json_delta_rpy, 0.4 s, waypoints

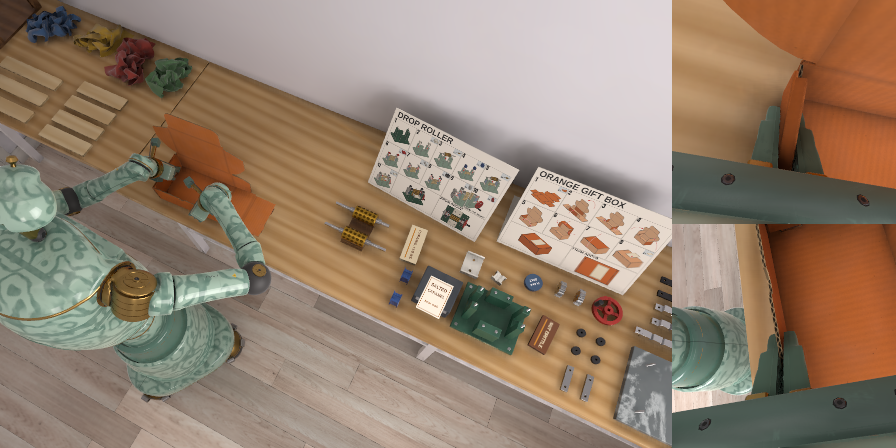R 399 -61 55, -7 58 -81, 100 10 -1, 3. L 493 111 34, 51 7 -86, 10 -99 -2, 10. Base. Camera 36 -837 1527, 34 21 -92, 49 -87 -2

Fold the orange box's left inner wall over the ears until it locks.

{"right": {"position": {"x": 1.6, "y": 0.2, "z": -7.3}, "rotation": {"roll": -0.4, "pitch": 0.3, "yaw": 0.0}, "grip": 0.00}, "left": {"position": {"x": 0.7, "y": 2.4, "z": -20.3}, "rotation": {"roll": 0.0, "pitch": 0.7, "yaw": 0.5}, "grip": 0.15}}
